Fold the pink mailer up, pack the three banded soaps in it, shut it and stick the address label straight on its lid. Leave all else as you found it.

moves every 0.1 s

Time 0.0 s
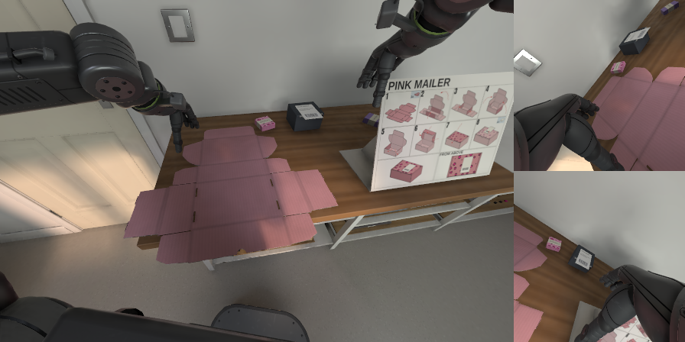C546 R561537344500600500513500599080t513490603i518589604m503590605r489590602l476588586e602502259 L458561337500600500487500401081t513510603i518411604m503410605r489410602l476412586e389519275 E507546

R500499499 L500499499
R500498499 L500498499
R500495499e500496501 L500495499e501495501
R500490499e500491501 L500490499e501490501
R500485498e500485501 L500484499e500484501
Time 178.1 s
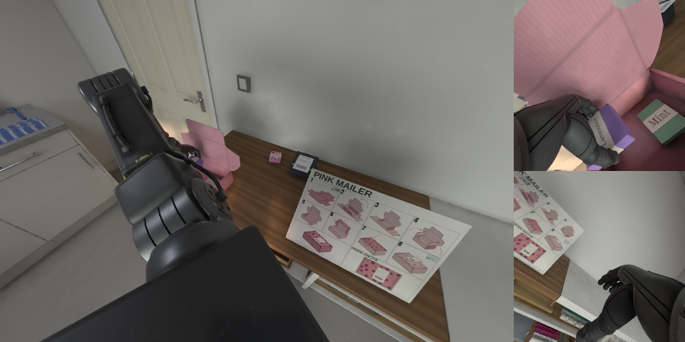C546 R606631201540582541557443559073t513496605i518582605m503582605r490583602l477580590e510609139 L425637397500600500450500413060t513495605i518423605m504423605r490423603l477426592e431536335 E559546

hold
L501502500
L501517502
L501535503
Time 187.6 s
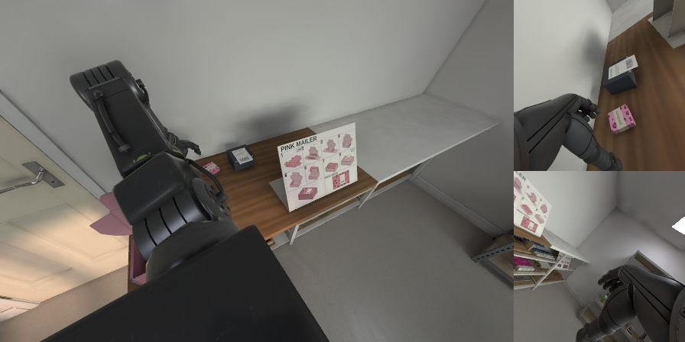C546 R606631202540582541557443559073t513496605i518582605m503582605r490583602l477580590e510609139 L426632398500600500450500414074t513504604i518418605m503417606r490417603l476417589e432533335 E559546

L516512501503504504500
L530523503505507507500
L540531505507510510500
L539530508508511511500
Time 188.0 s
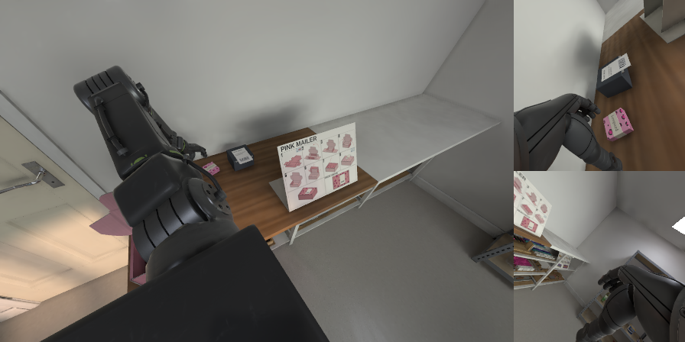C546 R606631202540582541557443559073t513496605i518582605m503582605r490583602l477580590e510609139 L433639399493600505444501417074t513504604i518418605m503417606r490417603l476417589e431537335 E559546

L530522514509511511500
L518511521509511511500
L505499529510512511500
L496491532509511511500
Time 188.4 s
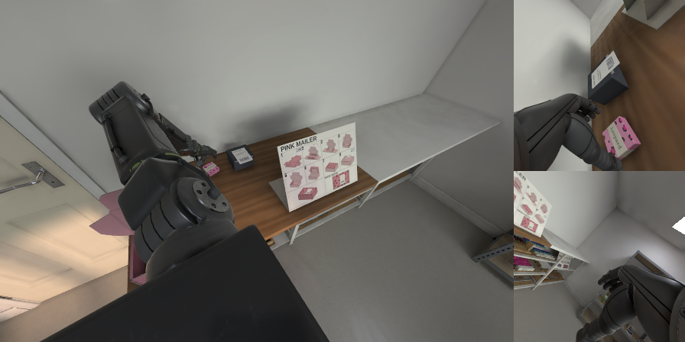C546 R606631202540582541557443559073t513496605i518582605m503582605r490583602l477580590e510609139 L440644407482597518432501426074t513504604i518418605m503417606r490417603l476417589e431544337 E559546

L494491524506508508500
hold
hold
L500498500501500500500
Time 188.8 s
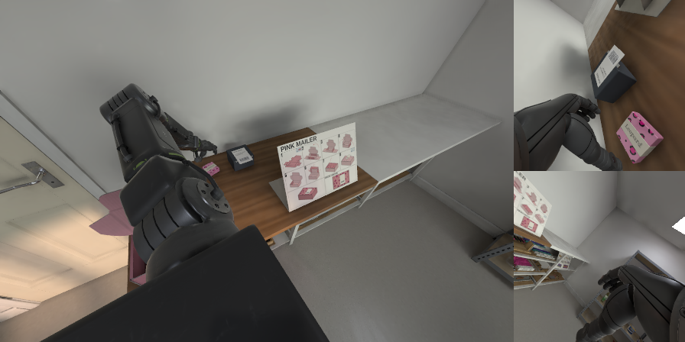C546 R606631202540582541557443559073t513496605i518582605m503582605r490583602l477580590e510609139 L439642413476594524427499431074t513504604i518418605m503417606r490417603l476417589e433545338 E559546

hold
hold
L500522499t500503500i500497500m500497500r500497500l500497499
L500543499500499500500t500506499i500493499m500493500r500493500l500495497
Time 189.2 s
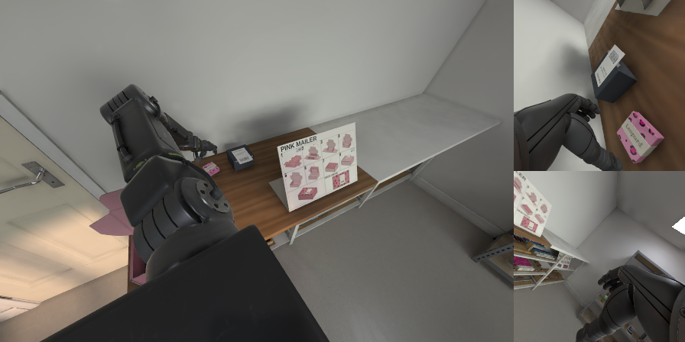C546 R606631202540582541557443559073t513496605i518582605m503582605r490583602l477580590e510609139 L439643413477594525427500431075t513504604i518417605m503417606r490417603l476417589e433547339 E559546

L501548500l500495497
L501540501t500503499
L501532500
L501527499
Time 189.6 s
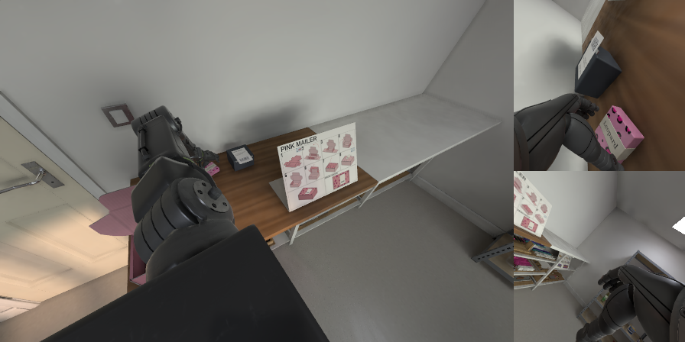C546 R606631202540582541557443559073t513496605i518582605m503582605r490583602l477580590e510609139 L439660413477594524428500431081t512510603i518411604m503410606r490410603l477414587e440560343 E559546

L500518498
hold
L500502499
hold
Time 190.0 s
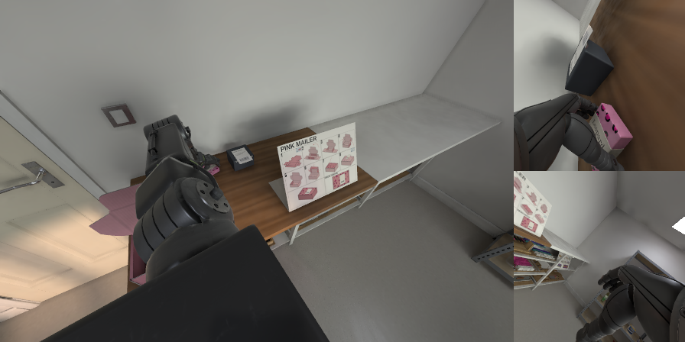C546 R606631202540582541557443559073t513496605i518582605m503582605r490583602l477580590e510609139 L439665413476594524428500431081t512510603i518411604m503410606r490410603l477414587e443565344 E559546

hold
Lt500493501i500503501m500503500r500503500l500503502
Lt500487501i500508501m500508499r500509500l500508504
Lt500485501i500511501m500511500r500511499l500510504
Lt500489500i500512500m500512500r500510499l500510503
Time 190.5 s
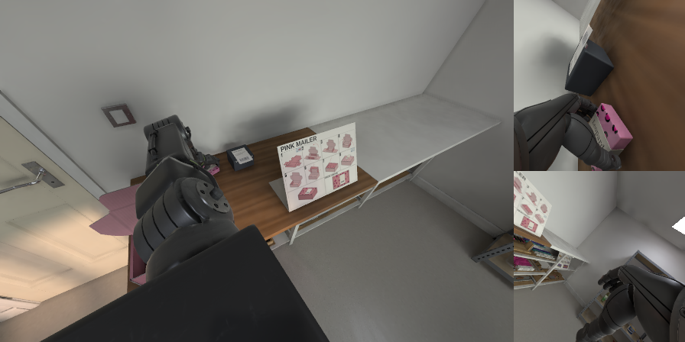C546 R606631202540582541557443559073t513496605i518582605m503582605r490583602l477580590e510609139 L439665413476594524428500431071t513501604i518417606m503416605r490416603l477419589e443565344 E559546

Lt500499500i500504500m500504500l500501500
Lt500493500r499504500l500499500
Lt501482500i500505501m500501500r499501500
Lt501474498i500510501m500504500r500503500
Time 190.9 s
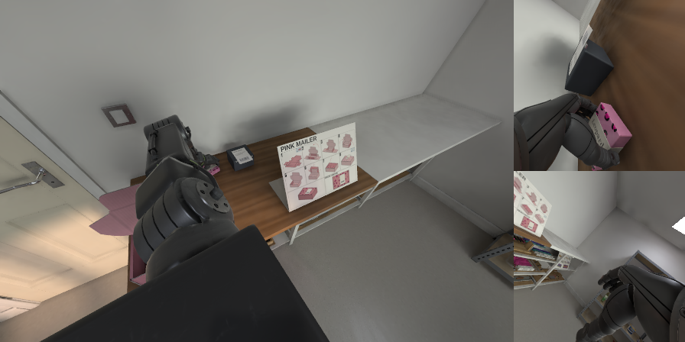C546 R606631202540582541557443559073t513496605i518582605m503582605r490583602l477580590e510609139 L439665413476594524428500431061t513496605i518422605m503422605r489422602l477423591e443565344 E559546

Lm500505500
Lt500477497i500514500m501508499l500502501
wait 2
Lm500507500r500505501
hold
L500496499
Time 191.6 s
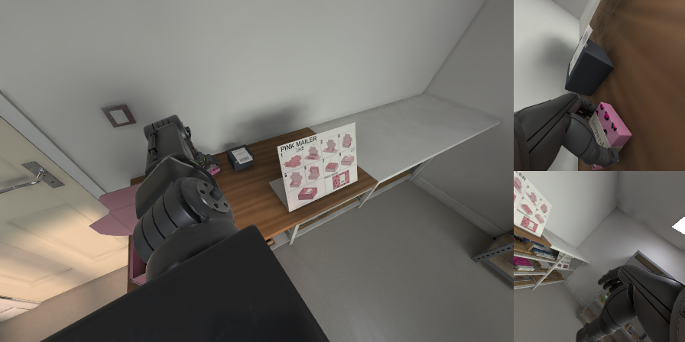C546 R606631202540582541557443559073t513496605i518582605m503582605r490583602l477580590e510609139 L439665413476594524428500431060t513495605i518422605m503422605r490422602l477426592e443565344 E559546

L500484499t500476497i499512501r501503500
L500468499
L499452499
L500443498
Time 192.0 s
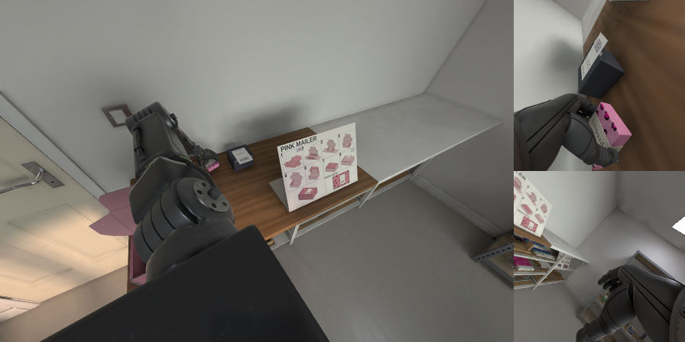C546 R606631201540582541557443559073t513496605i518582605m503582605r490583602l477580590e510609139 L438653413476594524428500430060t513494605i518422606m503422605r490422602l477426592e438556342 E559546

L500438496500502498500
L501436495500504497500
L502436493499506495500
L502437491498508493500
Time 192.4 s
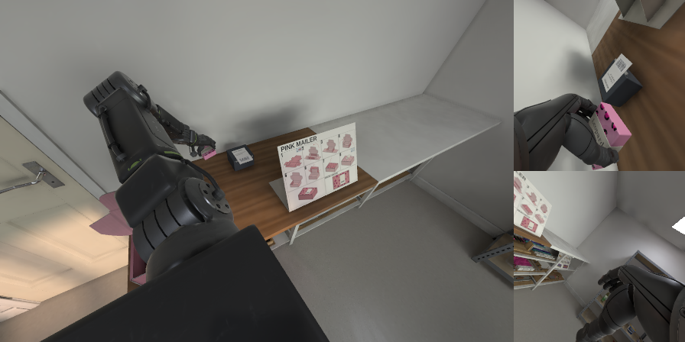C546 R606631202540582541557443559073t513496605i518582605m503582605r490583602l477580590e510609139 L439634412480595525426502433060t513494605i518422606m503422605r490422602l477426592e431539336 E559546

L503438489498509492500
L503438488498510491500
L502438488498510491500
L501438488498510491500
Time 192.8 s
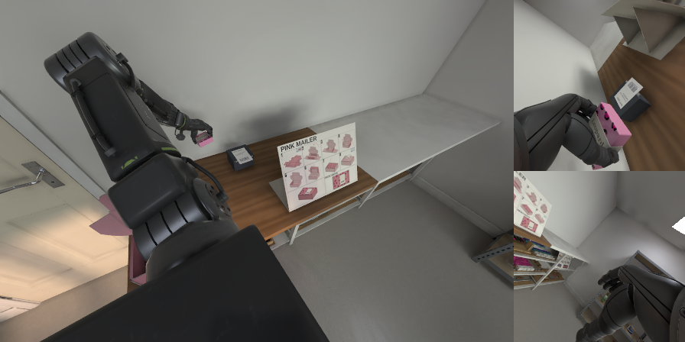C546 R606631202540582541557443559073t513496605i518582605m503582605r490583602l477580590e510609139 L440610408494597525418509443060t513494605i518422606m503422605r490422602l477426592e432524331 E559546

L502438488498510492500
L502438488497510492500
L502438489497510492500
L502438489498510491500
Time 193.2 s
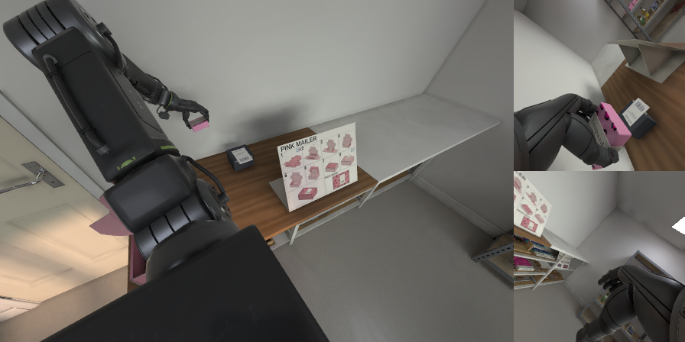C546 R606631202540582541557443559073t513496605i518582605m503582605r490583602l477580590e510609139 L441591405504597523414515452060t513494605i518422606m503422605r490422602l477426592e434513325 E559546

L502438489498509491500
L501442489498509492500
L501459492498506494500
L501479495
